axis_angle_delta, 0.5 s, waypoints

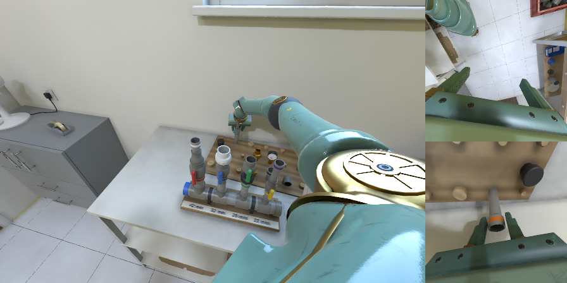R 527 -693 107, 30 -36 -89, 76 65 -1, 40. L 212 580 529, 0 0 -100, 0 100 0, 110. Base. Head -46 40. Camera 106 -61 642, 53 -55 -64, -72 -70 0

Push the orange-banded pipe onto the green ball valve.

right position: 0.0 -0.1 2.2; rotation: -0.21 -0.97 0.07 0.3; gripper: 0.0
left position: 0.0 0.0 0.0; rotation: -0.25 -0.97 0.04 0.2
base: 0.0 0.0 0.0
